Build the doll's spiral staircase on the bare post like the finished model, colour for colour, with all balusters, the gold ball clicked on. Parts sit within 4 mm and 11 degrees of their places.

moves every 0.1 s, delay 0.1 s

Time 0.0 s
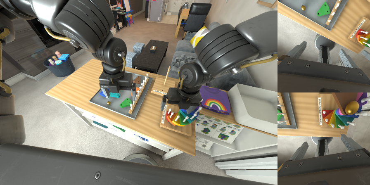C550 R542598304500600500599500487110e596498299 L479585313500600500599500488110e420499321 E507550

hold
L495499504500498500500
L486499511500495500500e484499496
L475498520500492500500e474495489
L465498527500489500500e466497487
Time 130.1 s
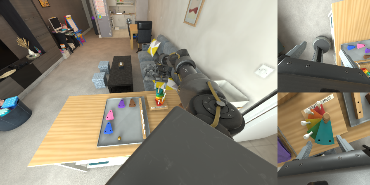C545 R552654417498599483400500508082e558561372 L376585247500600500532500595110e372500186 E455545

R487446482500505500500
R481448475500507500471
R474455468500509500500e528473489
R469466462499511500460e523481490
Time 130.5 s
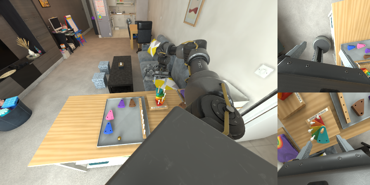C545 R545633410497599484401500516079e571548369 L376585247500600500532500595110e371500187 E455545

R466487456499513500460e518492492
R464507454499514500500
R465526456499513500500
R467538460499512500500
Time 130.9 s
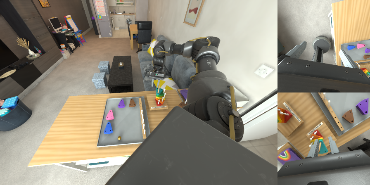C545 R532629393495599485406500533032e579543366 L376585247500600500532500595110e372500187 E455545

R468543461499512500500
R468543461499512501500
R468543460499512501500
R469541461499511501500
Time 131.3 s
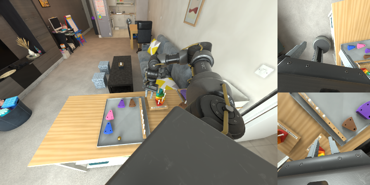C545 R519646377492599486412500548032e576550367 L376585247500600500532500595110e372500186 E455545

R473536465499510501500e477516508
R478530472499508501500e479514506
R485522480499506501500e485511504
R491514487500504500500
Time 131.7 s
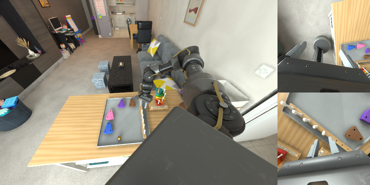C545 R508659364490599486419500559032e567556371 L376585247500600500532500595110e372500187 E455545

R496506494
hold
hold
R500500500
hold
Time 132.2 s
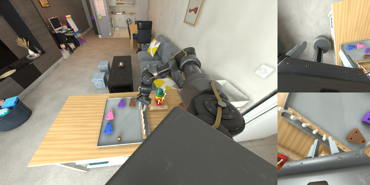C545 R507661362490599487421500561032e564558371 L376584247500600500532500595110e372500187 E455545

hold
R499508500
R499515500
R499518500
R500516500
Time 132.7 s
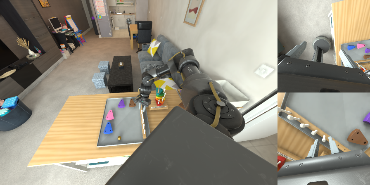C545 R506665362490599487421500561032e563560371 L376584247500600500532500595110e372500187 E455545

R500513499
R500509500500500501500
R500505500
hold
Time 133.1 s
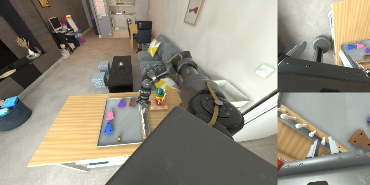C545 R506670362489598486421500561032e562563371 L376584247500600500532500595110e372500186 E455545

hold
R500500500500500500468
hold
hold
hold
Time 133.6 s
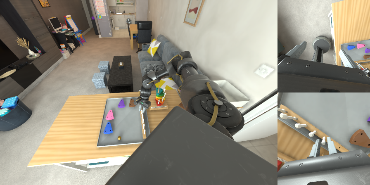C545 R506671362489598486421500561016e562563371 L376584247500600500532500595110e372500186 E455545

hold
hold
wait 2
R500486500
R502472502
